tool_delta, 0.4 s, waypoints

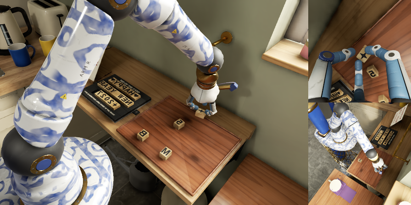R 203 527 597, 16 94 29, -46 33 -82, 26, tips 0 -19 145, 21 9 146, -21 9 146. Base. Camera 605, 3 65 76, 100 -4 0

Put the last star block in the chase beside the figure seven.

R391514486495490465485t500500499i493499498m507499498 B500500500
